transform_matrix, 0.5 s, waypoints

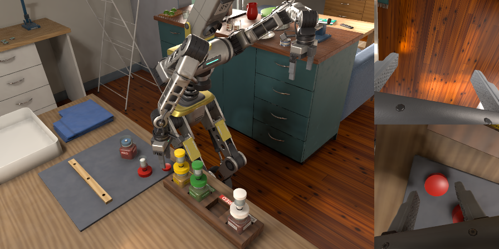R 232 -400 51, 0 0 -100, 55 -83 0, 54. L 475 141 332, 0 0 -100, 0 100 0, 110. Base. Camera 1089 -933 894, -66 51 -56, 65 76 -8
right matrix: 0.835 0.550 -0.004 0.232 0.550 -0.835 -0.004 -0.400 -0.006 0.001 -1.000 0.051; gripper: 0.054
left matrix: -1.000 0.000 0.001 0.475 0.000 1.000 0.000 0.141 -0.001 0.000 -1.000 0.332; gripper: 0.110
base: 0.000 0.000 0.000

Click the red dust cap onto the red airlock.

right matrix: 0.836 0.549 0.002 0.232 0.549 -0.836 -0.001 -0.401 0.001 0.001 -1.000 0.023
left matrix: -1.000 0.000 0.000 0.475 0.000 1.000 0.000 0.141 0.000 0.000 -1.000 0.331
